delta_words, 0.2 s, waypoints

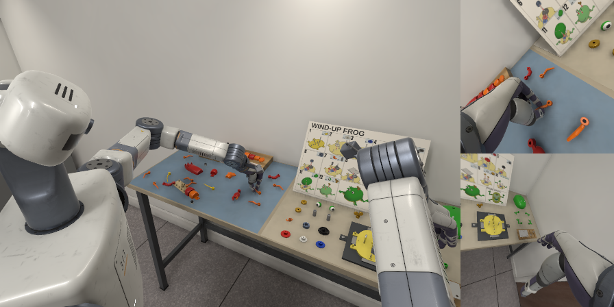R 314 396 364, 0 100 0, 96 0 29, 96, tips 15 -12 123, 21 106 124, 4 106 125, -13 107 122, -28 104 102. L 83 667 919, 0 100 0, -70 0 -71, 0, tips 15 -36 124, 16 -54 125, 6 -44 73, -10 -41 64, -22 -40 58. Base. Camera 685, -2 48 88, 100 3 0

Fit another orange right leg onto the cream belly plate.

R right 0 L up 5t501492498i501506498m500500497r500500497l501500498 B500500500
